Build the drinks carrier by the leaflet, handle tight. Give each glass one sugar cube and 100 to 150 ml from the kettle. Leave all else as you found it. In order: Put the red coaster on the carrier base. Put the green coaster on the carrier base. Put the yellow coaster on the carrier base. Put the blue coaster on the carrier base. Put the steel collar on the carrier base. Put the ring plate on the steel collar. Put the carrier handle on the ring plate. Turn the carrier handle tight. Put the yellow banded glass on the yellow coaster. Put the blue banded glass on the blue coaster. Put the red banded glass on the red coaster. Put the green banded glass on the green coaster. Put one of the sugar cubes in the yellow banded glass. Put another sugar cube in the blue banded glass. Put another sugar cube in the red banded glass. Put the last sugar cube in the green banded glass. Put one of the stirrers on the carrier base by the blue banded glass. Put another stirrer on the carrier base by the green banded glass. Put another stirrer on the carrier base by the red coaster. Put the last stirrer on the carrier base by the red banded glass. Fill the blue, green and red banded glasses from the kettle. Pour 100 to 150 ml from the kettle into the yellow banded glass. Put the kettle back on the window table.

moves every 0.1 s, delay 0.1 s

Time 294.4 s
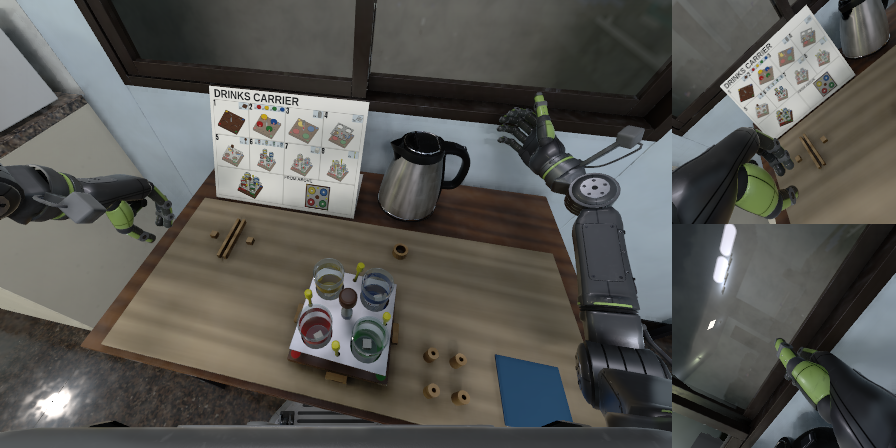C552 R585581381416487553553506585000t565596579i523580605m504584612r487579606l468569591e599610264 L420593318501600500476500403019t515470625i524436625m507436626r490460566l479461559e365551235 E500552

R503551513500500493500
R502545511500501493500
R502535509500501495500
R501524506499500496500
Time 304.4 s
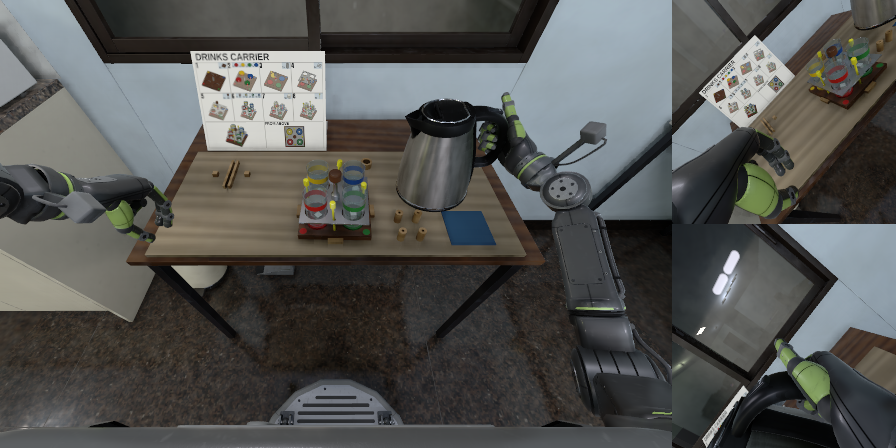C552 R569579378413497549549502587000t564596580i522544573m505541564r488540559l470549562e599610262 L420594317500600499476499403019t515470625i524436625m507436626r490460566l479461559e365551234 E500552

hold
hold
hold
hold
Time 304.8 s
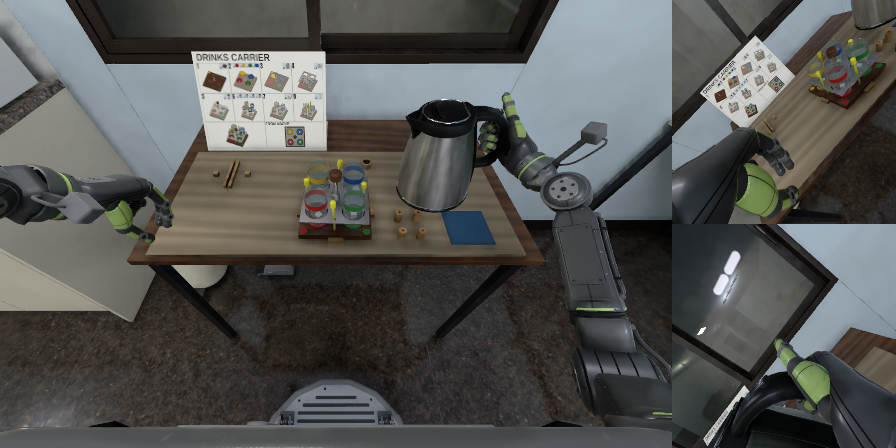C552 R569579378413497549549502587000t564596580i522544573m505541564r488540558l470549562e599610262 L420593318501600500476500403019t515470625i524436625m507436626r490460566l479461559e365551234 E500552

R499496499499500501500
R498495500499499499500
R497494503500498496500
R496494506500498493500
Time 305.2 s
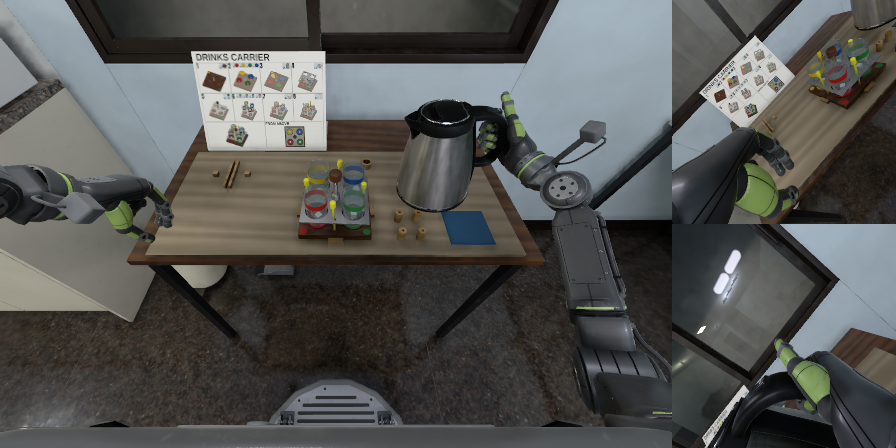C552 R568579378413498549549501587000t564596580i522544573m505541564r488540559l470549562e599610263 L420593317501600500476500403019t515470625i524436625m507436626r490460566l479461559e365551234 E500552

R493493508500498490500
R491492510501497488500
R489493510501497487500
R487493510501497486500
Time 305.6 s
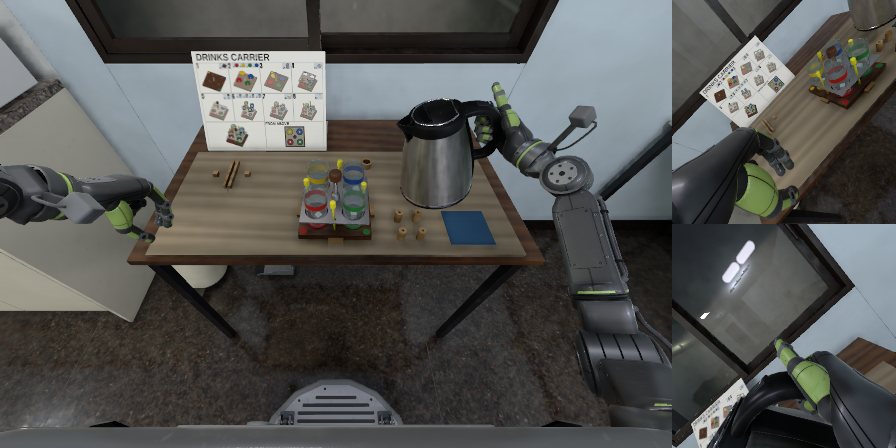C552 R565578382412512545544490589000t564596580i522544573m505541564r488540558l470549562e600606268 L420593317501600500476500403019t515470625i524436625m507436626r490460566l479461559e365551234 E500552

R486493510501497485500
R485494509500496485500
R483495509500496486500
R482495509501497486500
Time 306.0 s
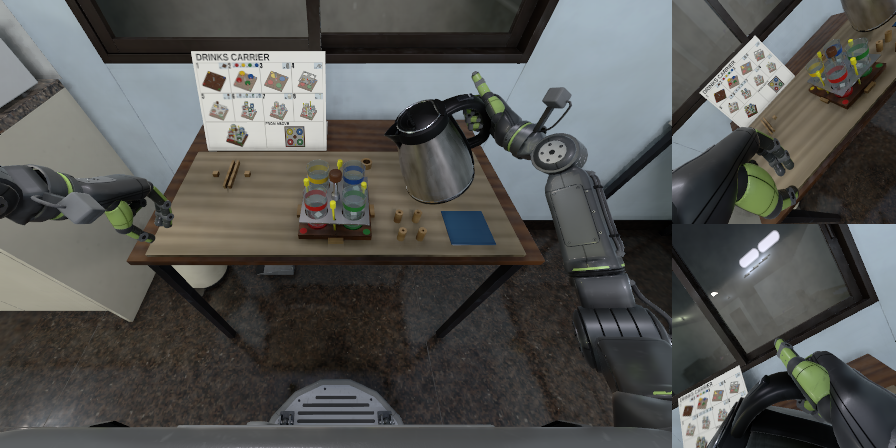C552 R559578387414531541536478591000t564596580i522544573m505541564r488540559l470549562e600601275 L420593317501600500476500403019t515470625i524436625m507436626r490460566l479461559e365551234 E500552

R481496508501497486500
R482496508501497486500
R481497507501497487500
R482497506501498487500
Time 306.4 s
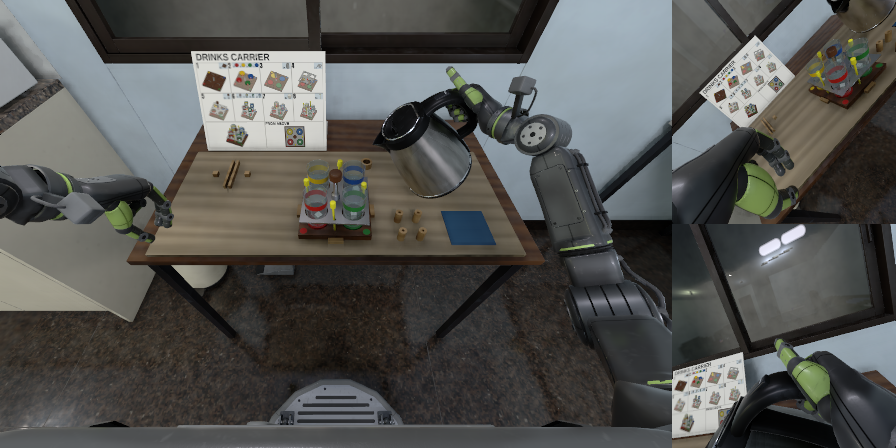C552 R551579391421548538525469592000t564596580i522544573m505541564r488540559l470549562e597596282 L420593317501600500476500403019t515470625i524436625m507436626r490460566l479461559e365551234 E500552

R483497505501498488500
R484498504501498489500
R487499503500498490500
R489497502500498492500
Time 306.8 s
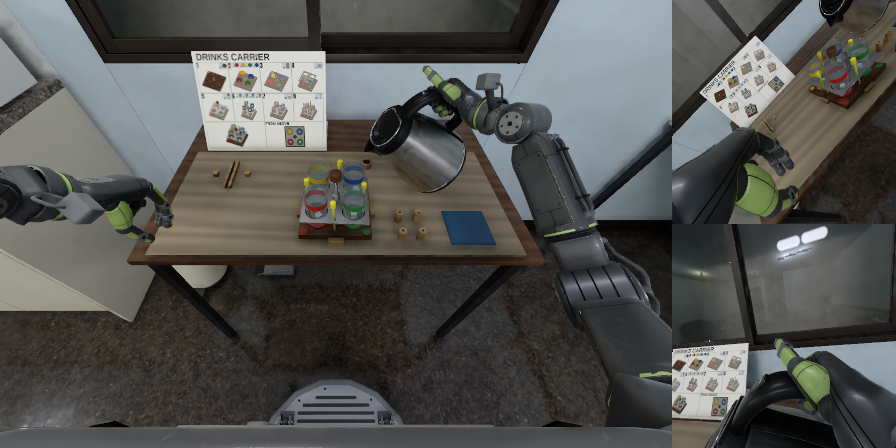C552 R543580394429560537516463591000t564596580i522544573m505541564r488540559l470549562e594593287 L420593317501600500476500403019t515470625i524436625m507436626r490460566l479461559e365551234 E500552

R493496501500499494500
R496496499
R499496498499500496500
hold
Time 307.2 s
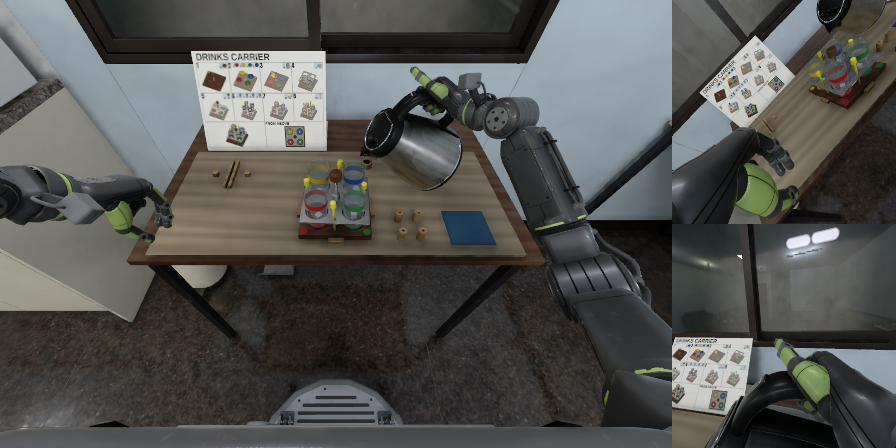C552 R540581395433565536512461591000t565596579i522544573m505541564r488540559l470549562e592592290 L420593317501600500476500403019t515470625i524436625m507436626r490460566l479461559e365551234 E500552

R501495498500500496500
hold
hold
R501495498
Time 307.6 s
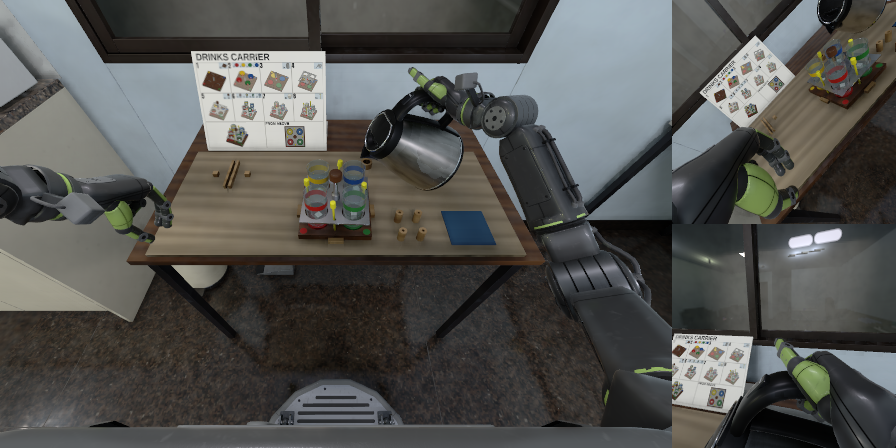C552 R539581395435567537511460591000t565596579i522544573m505541564r488540559l470549562e592592290 L420593317501600500476500403019t515470625i524436625m507436626r490460566l479461559e365551234 E500552

hold
hold
R501494497
hold
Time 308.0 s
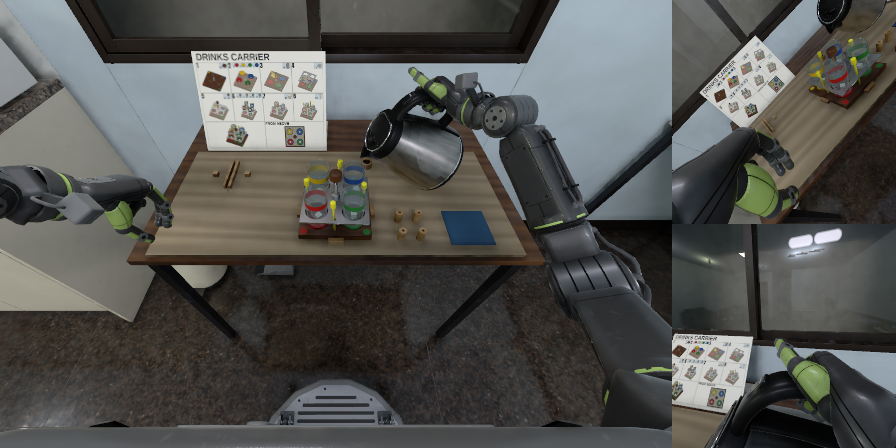C552 R539581395435566537511460591000t565596579i522544573m505541564r488540559l470549562e592592290 L420593317501600500476500403019t515470625i524436625m507436626r490460566l479461559e365551234 E500552

R501495498499500497500
hold
hold
hold
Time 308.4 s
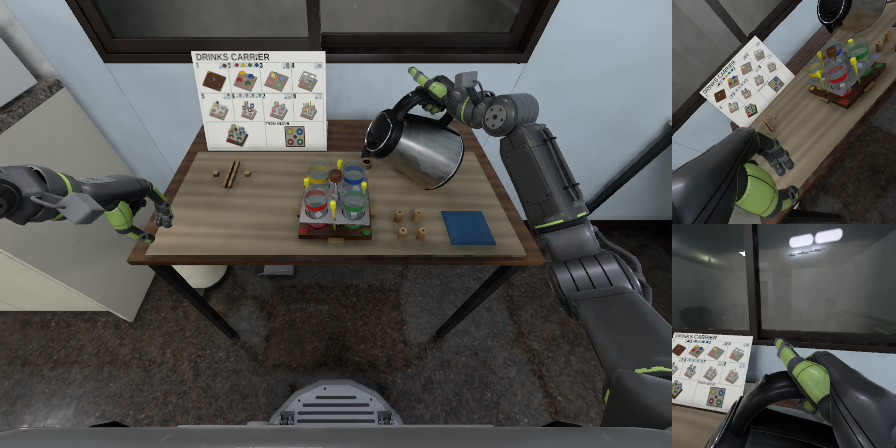C552 R539581395436567536510461591000t565596579i522544573m505541564r488540559l470549562e592591290 L420593317501600500476500403019t515470625i524436625m507436626r490460566l479461559e365551234 E500552

hold
hold
hold
hold
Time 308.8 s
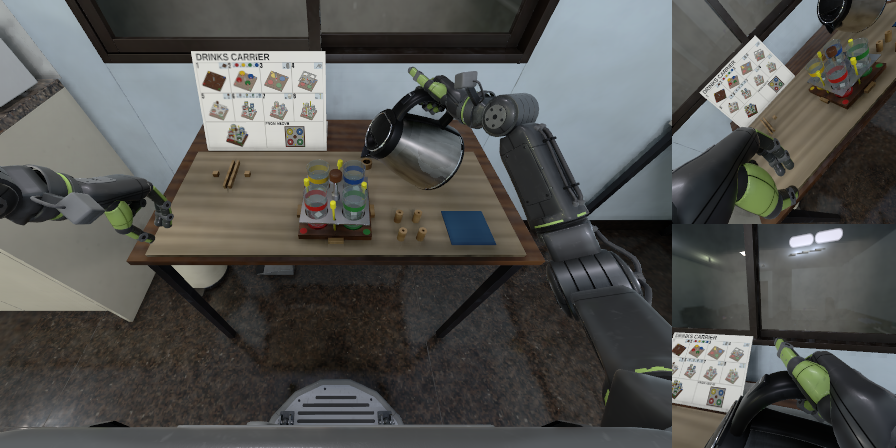C552 R539581395436567536510461591000t565596579i522544573m505541564r488540559l470549562e592591290 L420593317501600500476500403019t515470625i524436625m507436626r490460566l479461559e365551234 E500552

hold
hold
hold
R499494497500500497500
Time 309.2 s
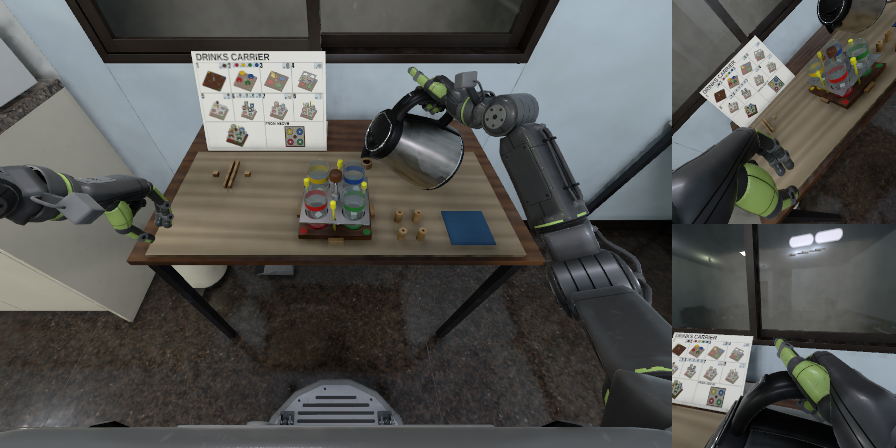C552 R539581395436567536510461591000t565596579i522544573m505541564r488540559l470549562e592591290 L420593317501600500476500403019t515470625i524436625m507436626r490460566l479461559e365551234 E500552

R498492497500500495500
R496490497500500493500
R495489497500500492500
R494489497500499492500
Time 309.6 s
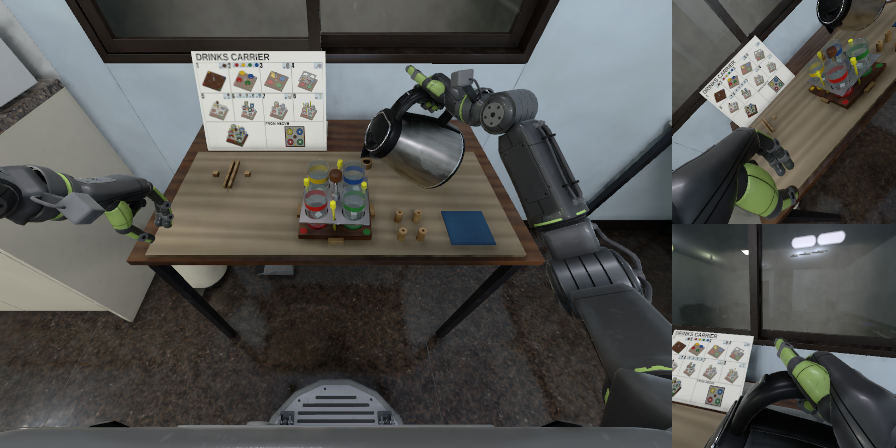C552 R538580395439570537509459591000t565596579i522544573m505541564r488540559l470549562e592590291 L420593317501600500476500403019t515470625i524436625m507436626r490460566l479461559e365551234 E500552

R494489497500499491500
R495489497500500491500
R495490497499500492500
R497492497499500494500
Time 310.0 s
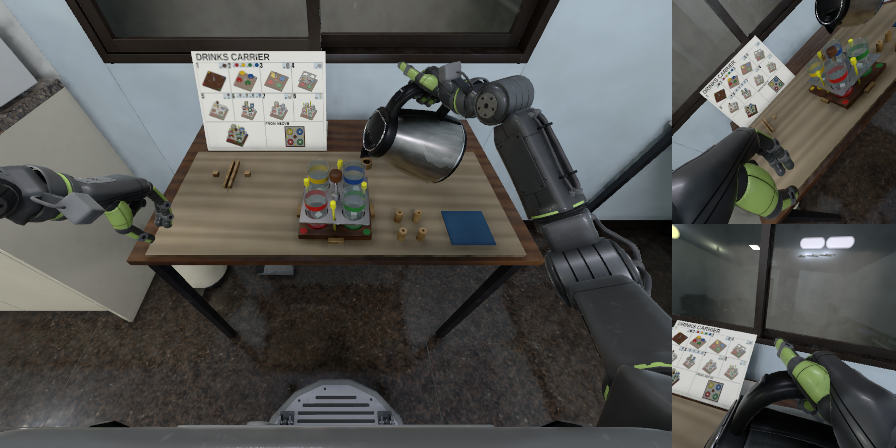C552 R536577394445575537504458591000t565596579i522544573m505541564r488540559l470549562e591588293 L420593317501600500476500403019t515470625i524436625m507436626r490460566l479461559e365551234 E500552

R498494497500500495500
R500494498500500496500
R499493498500500496500
R499493497500500496500
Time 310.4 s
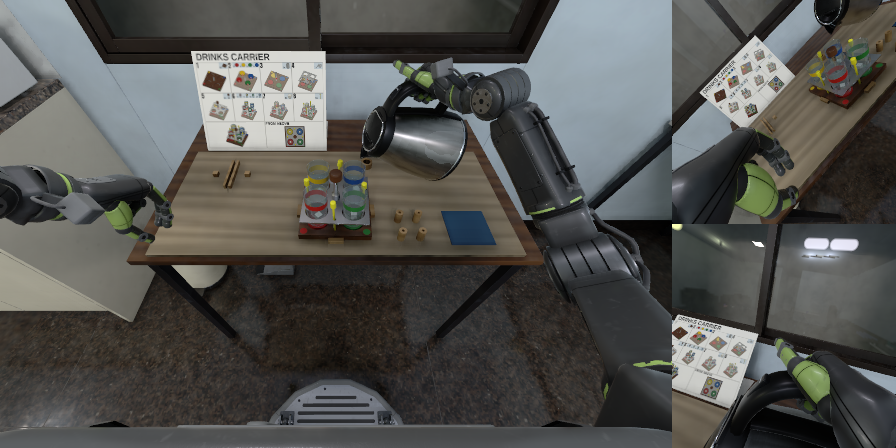C552 R534576394449577537502458591000t565596579i522544573m505541564r488540559l470549562e590587294 L420593317501600500476500403019t515470625i524436625m507436626r490460566l479461559e365551234 E500552

R499493497500500496500
R500494498499500496500
R499494497499500496500
R499494497500500496500
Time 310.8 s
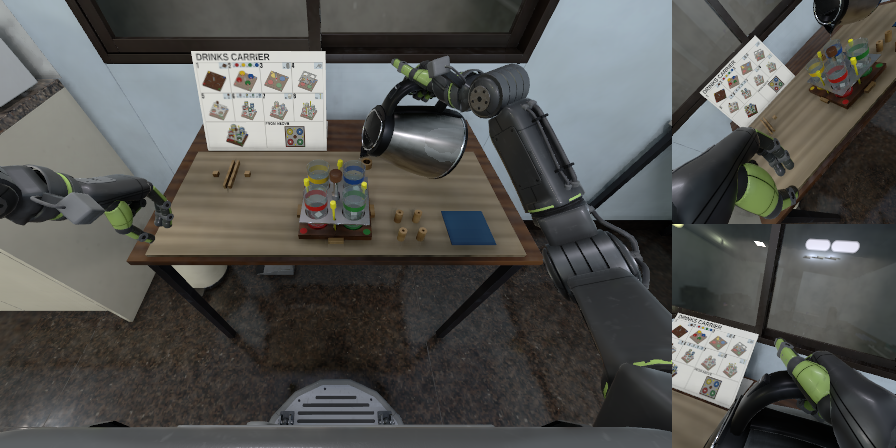C552 R534576394451579538501457590000t565596579i522544573m505541564r488540559l470549562e590586295 L420593317501600500476500403019t515470625i524436625m507436626r490460566l479461559e365551234 E500552

R499494497500500496500
R499494498500500496500
R499494498500500496500
R500494497500500496500
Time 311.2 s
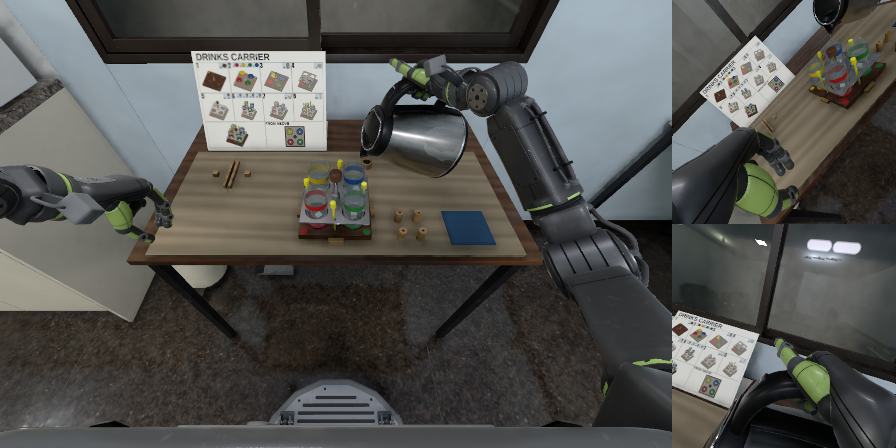C552 R533575394453579538500457590000t565596579i522544573m505541564r488540559l470549562e590585295 L420593317501600500476500403019t515470625i524436625m507436626r490460566l479461559e365551234 E500552

R500494497
R501494498499500497500
R501495498
hold
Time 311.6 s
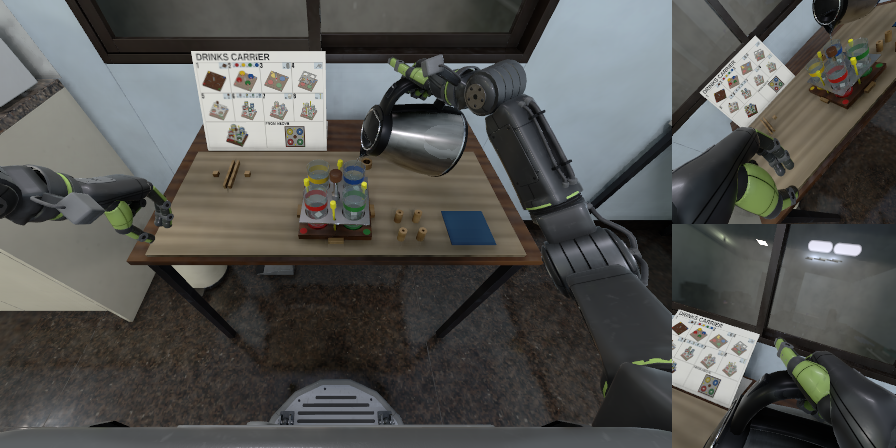C552 R532575394454580538500456590000t565596579i522544573m505541564r488540559l470549563e589585296 L420593317501600500476500403019t515470625i524436625m507436626r490460566l479461559e365551234 E500552

hold
hold
hold
hold
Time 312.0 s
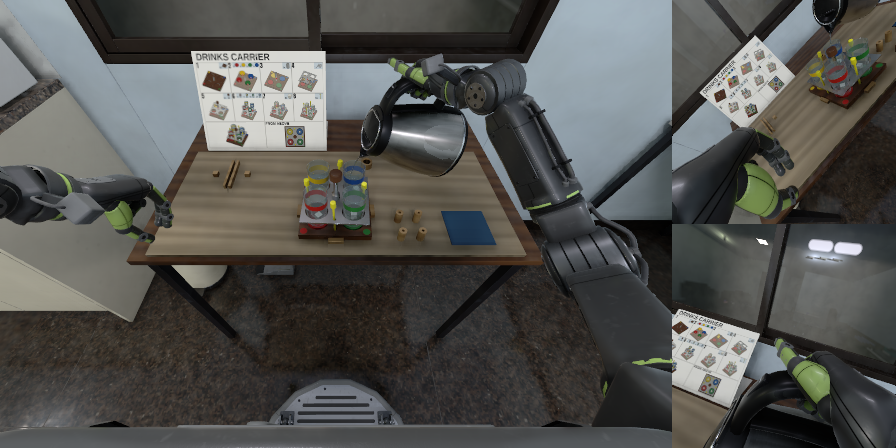C552 R532575394454580538500457590000t565596579i522544573m505541564r488540559l470549563e589585296 L420593317501600500476500403019t515470625i524436625m507436626r490460566l479461559e365551233 E500552

hold
R500495498500500497500
R500494497500500496500
R500494497
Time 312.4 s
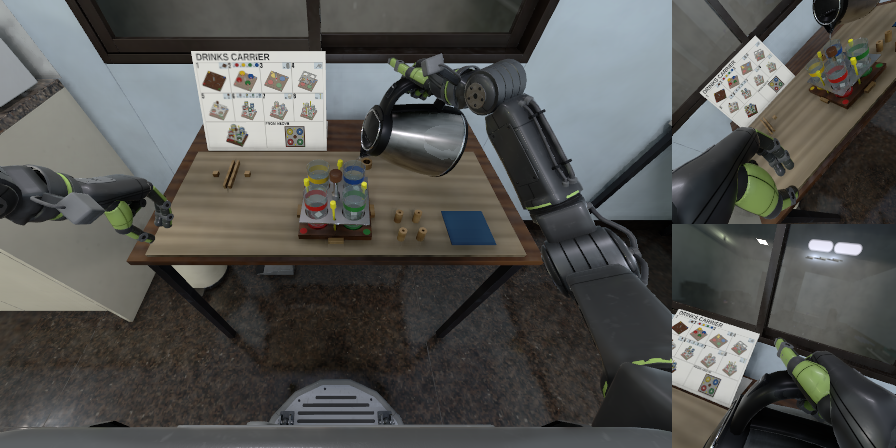C552 R532575394454580539499456590000t565596579i522544573m505541564r488540559l470549563e589585296 L420593317501600500476500403019t515470625i524436625m507436626r490460566l479461559e365551234 E500552

R500494498500500496500
R499495498
R499494497499500496500
R500494497499500496500
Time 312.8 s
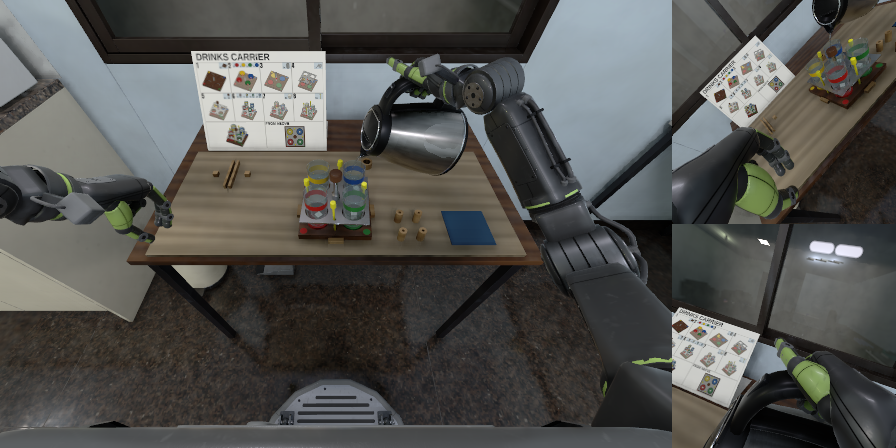C552 R532574394456581539499456590000t565596579i522544573m505541564r488540559l470549563e589585296 L420593317501600500476500403019t515470625i524436625m507436626r490460566l479461559e365551234 E500552

R500494498
hold
R501495498500500497500
hold
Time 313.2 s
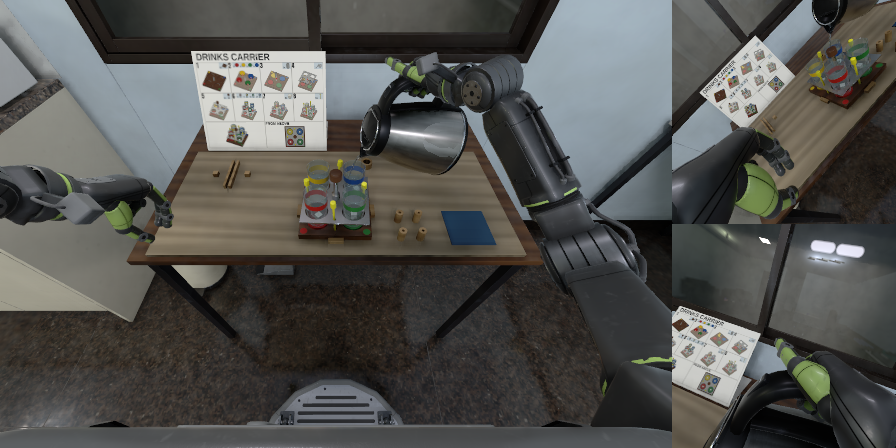C552 R531574394457581539498456590000t565596579i522544573m505541564r488540559l470549563e589584297 L420593317501600500476500403019t515470625i524436625m507436626r490460566l479461559e365551234 E500552

hold
R501496497
hold
hold
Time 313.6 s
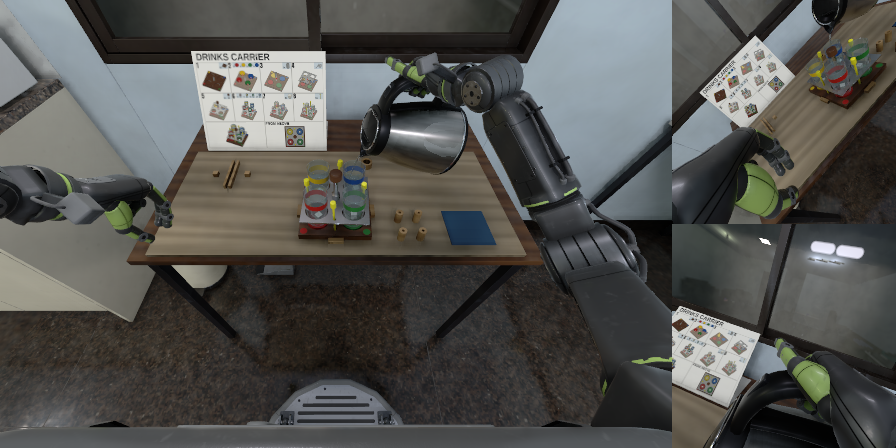C552 R532574394457581539498456590000t565596579i522544573m505541564r488540559l470549563e589584297 L420593317501600500476500403019t515470625i524436625m507436626r490460566l479461559e365551234 E500552

hold
R501495498
hold
hold
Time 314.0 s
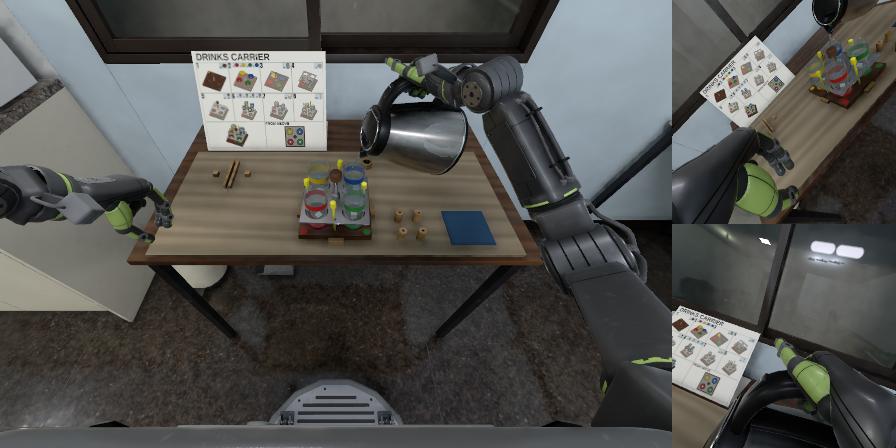C552 R532574394457581539498456590000t565596579i522544573m505541564r488540559l470549563e589584297 L420593317501600500476500403019t515470625i524436625m507436626r490460566l479461559e365551234 E500552

hold
hold
hold
hold
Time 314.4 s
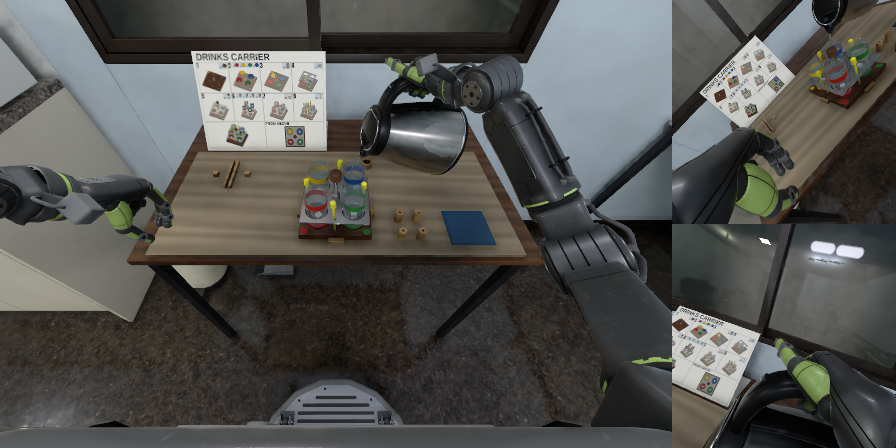C552 R532574394457581539498456590000t565596579i522544573m505541564r488540559l470549563e589584297 L420593317501600500476500403019t515470625i524436625m507436626r490460566l479461559e365551234 E500552

hold
hold
hold
hold
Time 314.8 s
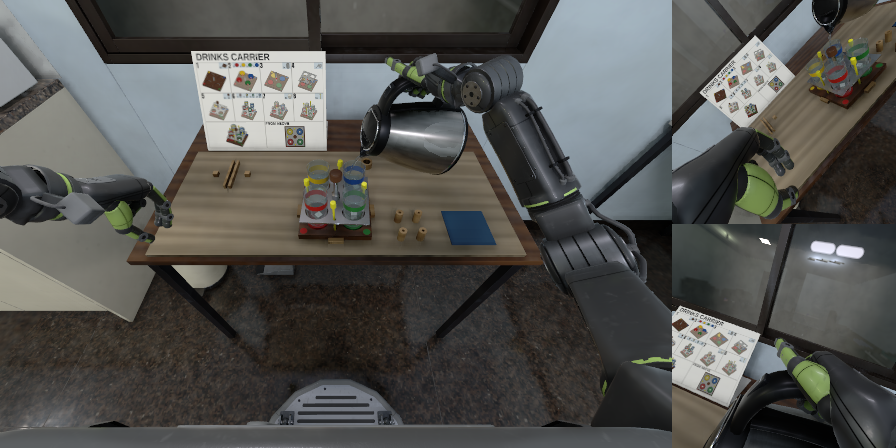C552 R531574394457581539498456590000t565596579i522544573m505541564r488540559l470549563e589584297 L420593317501600500476500403019t515470625i524436625m507436626r490460566l479461559e365551234 E500552

hold
hold
hold
hold
